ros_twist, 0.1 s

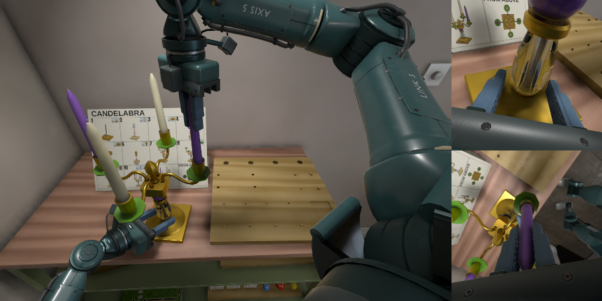R 427 -204 368, 0 0 -100, -98 -21 0, 17. L 502 -107 44, 28 -90 -33, -96 -29 0, 54. Base. Head -35 37. Camera 99 -50 567, 65 -46 -61, -58 -81 0

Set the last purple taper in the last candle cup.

right_twist: {linear: {x: 0.006, y: 0.005, z: 0.000}, angular: {x: 0.00, y: 0.00, z: 0.00}}
right_gripper: {position: 0.032}
left_twist: {linear: {x: 0.000, y: 0.000, z: 0.000}, angular: {x: 0.00, y: 0.00, z: 0.00}}
left_gripper: {position: 0.054}
cmd_vel: {linear: {x: 0.000, y: 0.000}, angular: {z: 0.00}}
head: {pan: 0.00, tilt: 0.00}
